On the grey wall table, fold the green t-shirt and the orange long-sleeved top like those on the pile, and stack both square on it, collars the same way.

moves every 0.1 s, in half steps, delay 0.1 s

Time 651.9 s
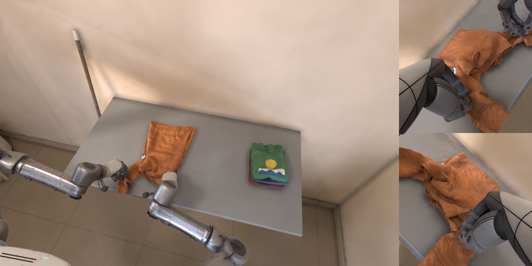C552 R466769377500600503501497600000t519549632i524562635m506559634r489557632e532750299 L410763386502600503441504419000t518452631i519437636m507440635r489445631e309688366

R524486497500480500500t503527485m499492496r500499500 L479492509500514500500t503474486
R530490496500476500500t503527485i493482492m499491496 L477494509500514500500t503474486
R530490496500476500500t503527485 L477494509500512500500t503474486
R530490496500476502500t503527485 L477494509500512500500t503474486
R528490496500476502500t503526485 L477494509500512500500t503474486
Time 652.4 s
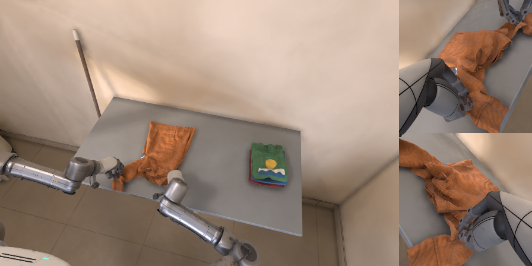C552 R473766377500600503482497598000t519551631i527561635m505559634r489556632e540743294 L404762389502600503432504427000t518452631i519437636m507440635r489445631e302685361

R528492496500476500500t503526486i495480491 L477494509500512500500t503474486
R530492498500478500500t503526486 L477494509500514500500t503474486
R532492502500478500500t503526486 L475494515500516500500t503474486
R534494506502476502500t503526485 L473496520500518500500t503474486
R534496506500476502500t503526485 L473496522500518500500t503474486e495468490
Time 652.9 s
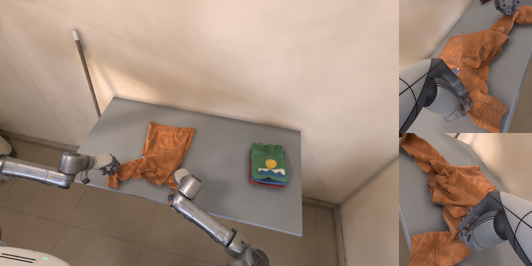C552 R481764377499600502461498592000t519551631i525562636m505559634r489556632e548735288 L398761392502600503423503436000t518452631i519437636m507440635r489445631e296680357

R534498506500478500500t503526485 L471496522500518500500t503474486
R534496508500478500500t503526485i496478490 L471496522498518500500t503474486
R534496508500478500500t503526485 L471496522498520500500t503474486
R534496508500478500500t503526485 L471494522500520500500t503474486
R534496506500478500500t503527486 L473496520500518500500t503474486
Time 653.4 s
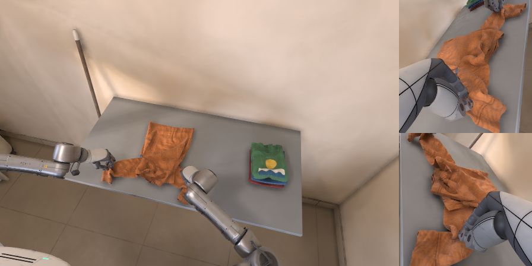C552 R490764380498600502441497581000t519551631i517565636m505557634r489556632e553726285 L390760399503600501412503453000t518451631i519436636m506440635r489445631e295669354

R534496506500478500500t503527486 L473496520500518500500t503474486
R532496508500478500500t503526486 L473496522500518500500t503474486e542436508
R527496512500480500500t503526485 L476496527502518502500t503474486e553440515
R521496515500484500500t503526485 L484498529502516502500t503474486
R519498517500486500500t503526485 L488500527500516502500t503474486
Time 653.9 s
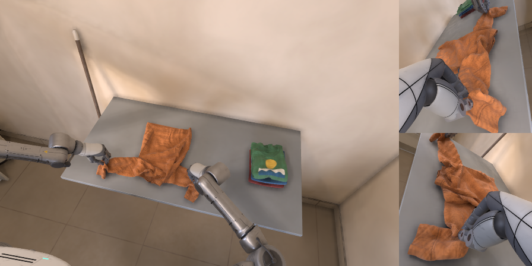C552 R498764382498600502428497569000t519552632i517565636m505557634r489556632e555722286 L384760406504600501406504466000t518451631i519436636m506440635r489445631e301658354

R521498519500484500500t503526485 L486502527498518502500t503474486
R521498519500482500500t503526485 L480502531500520502500t503474486
R521498521500482500500t503526485 L482500533500520500500t503474486
R523498521500482500500t503526485 L484500533500520500500t503474486
R525498521500482500500t503526485 L486500533500520500500t503474486
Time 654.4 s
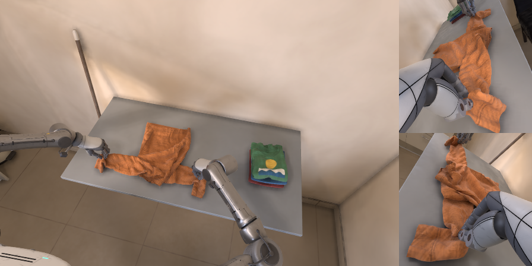C552 R504764389497600501417497556000t519552632i517565636m505557634r489556632e552720292 L380760415503600500401503484000t518451631i519436636m506440635r489445631e299671357

R525498519500482500500t503526485 L484500533500520500500t503474486
R523498519500482500500t503526485 L484500533500520500500t503474486e523530521
R523498519500482498500t503526485 L484500535502520500500t503474486
R523498519500482498500t503526485 L486500533502520500500t503474486
R517498515500486500500t503526485 L487500523500514500500t503474486
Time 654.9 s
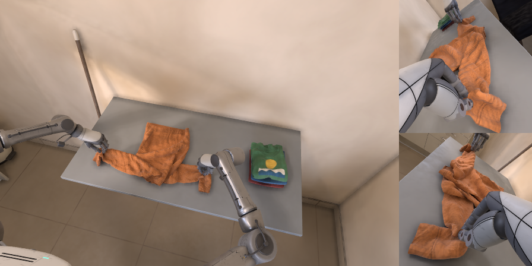C552 R510764394497600501410497543000t519552632i517565636m505557634r489556632e549719299 L376761424504600500400504501000t518451631i519436636m506440635r489445631e302677361

Rt503526485 L493500510t503474486
Rt503526485 L498496500500502502500t503474486
Rt503526485 L500496496t503474486
Rt503526485 Lt503474486
Rt503526485 Lt503474486
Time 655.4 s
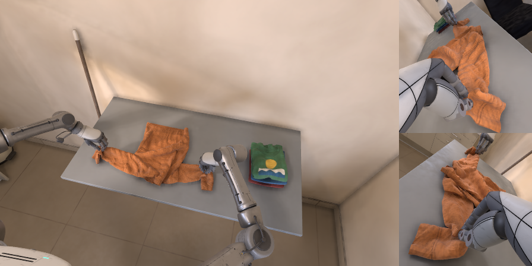C552 R511764395497600501408497539000t519552632i517565636m505557634r489556632e547719302 L375761426503600500400503506000t518451631i519436636m506440635r489445631e304680363

Rt503526485 Lt503474486
Rt503526485 Lt503474486
R500498498t503526485 L498498498t503474486
R508498500500498500500t503526485 L494498502500502500500t503474486
R514498501500494500500t503526485 L492500508500506498500t503474486
R516498503500494500500t503526485 L489500511500506498500t503474486
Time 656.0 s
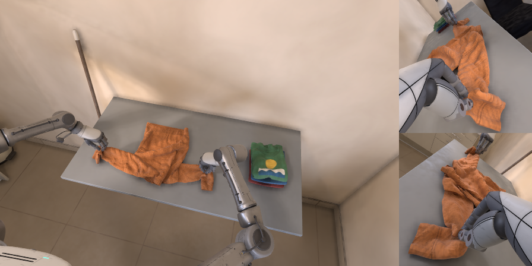C552 R512764396497600500408497539000t519552632i517565636m505557634r489556632e547719302 L374761427503600499400503506000t518451631i519436636m506440635r489445631e304680363

R518498503500494500500t503526485 L487502511500506500500t503474486
R518498501500494500500t503526485 L487500511502506500500t503474486
R516498501500494500500t503526485 L489500509502506500500t503474486
R516498501500494498500t503526485 L489498509500506502500t503474486
R516498501500494498500t503526485 L489500511500506502500t503474486
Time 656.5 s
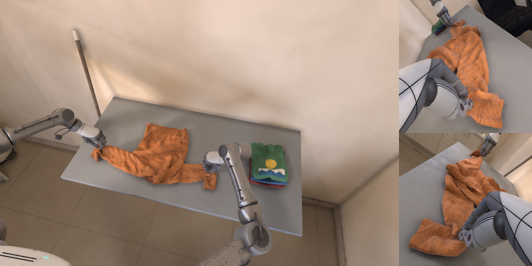C552 R517764397497600500406497533000t519552632i517565636m505557634r489556632e546718305 L371761431504600500401504512000t518451631i519436636m506440635r489445631e307684364

R516500501500494500500t503526485 L487500511500508500500t503474486
R518500503500494500500t503526485 L487500509500508500500t503474486
R518498503500492500500t503526485 L489500509500506500500t503474486
R514498501t503526485 L491500510500504500500t503474486
R508498498500496500500t503526485 Lt503474486
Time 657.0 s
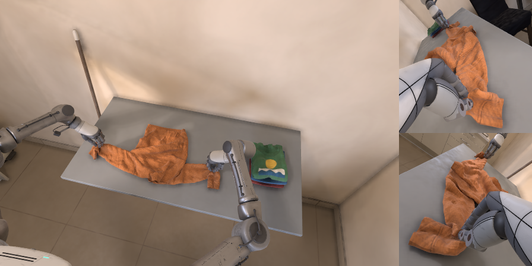C552 R521764398497600500404497527000t519552632i517565636m505557634r489556632e544717308 L369762434504600499402504518000t518451631i519436636m506440635r489445631e309686366

Rt503526485 Lt503474486
Rt503526485 Lt503474486
Rt503526485 Lt503474486
Rt503526485 Lt503474486
Rt503526485 L498498498500502500500t503474486
R500506498t503526485 L498506498t503474486
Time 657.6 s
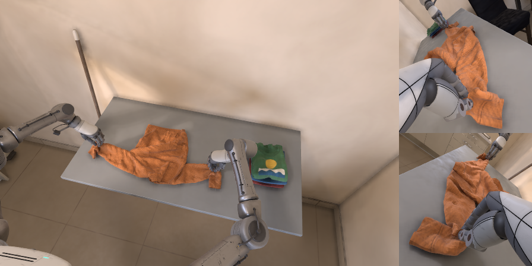C552 R522764398497600500403497526000t519552632i517565636m505557634r489556632e544716308 L368762434503600499402504519000t518451631i519436636m506440635r489445631e310687366

R500516500t503526485 L498518500t503474486
R502524500t503526485 L500528502t503474486e521516509
R502526500t503526485 L498530502t503474486
R502518500t502522488i504477491m501494497 L498522500t502478489i503522491m500509496r500499500
R502508498t500509496i505483494m501498499r500502500 L496510498t500490496i504515495m500504498r500496500
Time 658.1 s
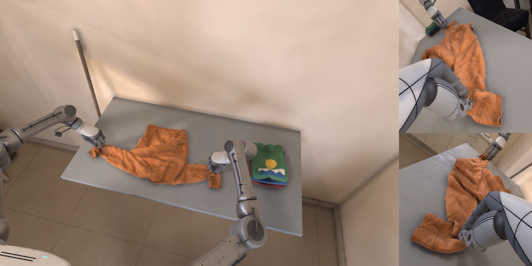C552 R523770399497600499403497526000t519552632i517565636m505557634r489556632e542718309 L367768435504600499402504520000t518451631i519436636m506440635r489445631e312690368

Rt498491502i506494498m501504501r500507500 Lt498508502i504502499m500497500r500491500
R502496496t498487503i504497499m501504502r500506500 L496496498t498510503i500500499m500498500r500494500
R502496496t497485503i503498499m501506502r500506500 L496498498t498513503i500498499m500497500r500494500
R502498496t498488502i502502500m501504501 Lt498511502i500497500m500497500r500497500
R502498496t499495500i501503500m500503500r500504500 L498498498t499506500i500496500m500496500r500496500
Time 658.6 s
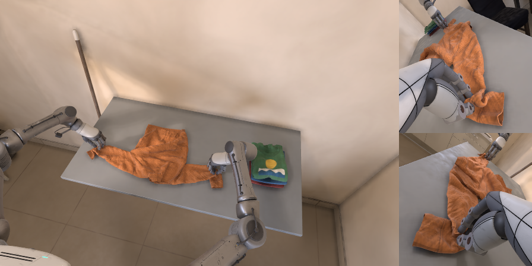C552 R523770399497600500403497526005t517541634i524562635m506562635r489562632e542718309 L367769436504600499402504520007t517461634i525437635m507437635r489437631e312690368

R502498496i500503500m500502500 L496498498t500502500r500497500
R502498498t500499500i499503500m500502500r500503500 L496498498t500500499i500497500m500497500r500496500
R502498498t500499500m500502500 L496498498t500501500
R502498496t500497500i500503500m500503500r500503500 Lt500503500i500496500m500496500r500496500
R502498496i500503500 L498496498
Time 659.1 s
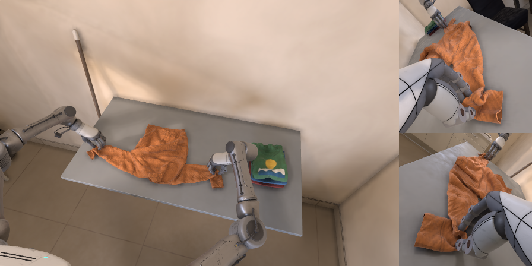C552 R524770399497600500403497526015t516535634i525566635m507566636r489566632e542718309 L366769436503600499402504520018t516466634i525432635m507433635r489432631e312691368

R500480496502506500500t500497500i500503500m500503500r500503500 L498480498502494500500t499504500i500496500m500496500r500496500
R494452498502512500500 L500452496502488500500t500502500
R488432495500518500500t500497500i500503500m500503500r500503500e519474489 L503434490500482500500t499503500i500497500m500497500r500497500
R486428495500520500500t499494500i500506500m500506500r500506500e519470489 L505428490500480500500t499506500i500495500m500494500r500494500e483456487
R478442493500522500500t499491500i500509500m500509500r500509500 L515444485500478500500t499507500i500493500m500493500r500493500e487452487
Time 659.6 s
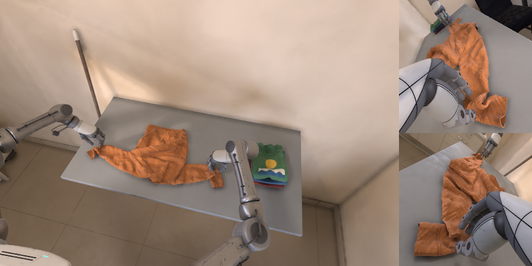C552 R523760398497600500406497535024t515531634i525571635m507571636r489571632e547714305 L366760435503600500401503510028t515471634i525427635m507427635r489426631e306683364

R463464490500526500500r500508500 L534462474500474500500e483456483
R451482485498530498500 L544480463500470500500
R447484483500532498500 L549482457500468500500
R447482483500532500500 L548482459500468502500
R447484483500532500500 L548482459500468502500
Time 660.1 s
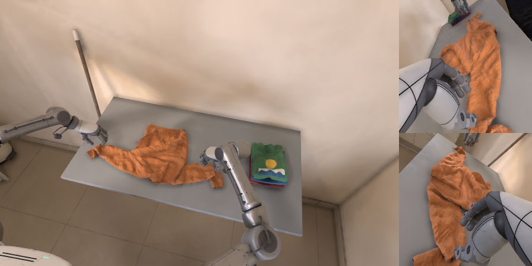C552 R512752396499600500418499558040t514523634i525579635m507579636r489580632e552712297 L376751428502600500401502484040t514477634i525421635m507421635r489420631e301670359

R449484485500532500500 L548482461500468502500e518440493
R447484485500532500500 L548482461500468500500e530430496
R447482483498530500500 L546482461500468500500
R449482483498530500500 L544484461500470500500e544432497
R449484485500530500500 L546484459498470502500e524470499
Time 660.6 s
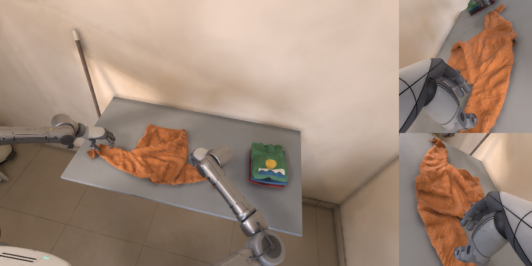C552 R500749392500600500436500577040t514523634i525579635m507579636r489580632e553711295 L387748419501600501409501459040t514477634i525421635m507421635r489420631e307655357

R447484485500532498500 L549486457498470502500e496516506
R451486489500530500500 L542490464500468500500
R456494493500528500500 L533496476502470498500
R464502494500526500500r500499500 L529502484500472498500i500501500r500501500
R468504496500526500500 L529504486500474498500
